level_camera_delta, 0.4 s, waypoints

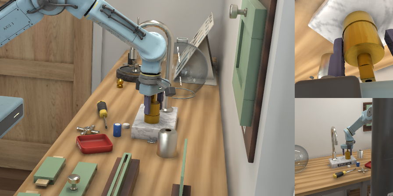R 33 491 1361, 0 100 0, 61 0 80, 53. Base. Camera 1415, 2 32 95, 100 -6 0

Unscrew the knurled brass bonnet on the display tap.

R492500505501543500500 B500500500
